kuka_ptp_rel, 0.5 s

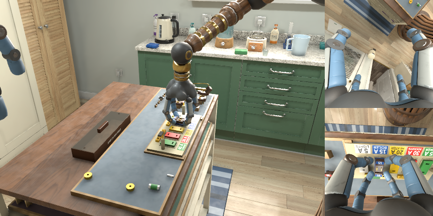R joints 54 74 -122 111 61 -68 11, 541 -232 63, 0 0 -100, 55 84 0, 50, tips 0 -35 179, 36 1 179, 0 34 179, -34 0 179. L joints -19 101 81 112 -104 -94 -5, 522 552 511, 0 0 -100, 0 -100 0, 195, tips 0 110 179, 110 0 179, 0 -110 179, -110 0 179. Torso joints 566. Base. Camera 92 719 664, 44 -77 -46, -87 -48 -2

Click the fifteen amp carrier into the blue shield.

R: PTP_REL {A1 1.04, A2 2.67, A3 2.74, A4 3.53, A5 2.74, A6 -2.42, A7 0.24}
R: GRIP(53.6)
R: SET_thumb({thumb_x 0.0, thumb_y -1.5, thumb_z 0.7})
R: SET_index({index_x 1.4, index_y -0.7, index_z 0.2})
R: SET_middle({middle_x -0.3, middle_y 2.3, middle_z -0.1})
R: SET_ring({ring_x -3.1, ring_y 0.6, ring_z -0.1})
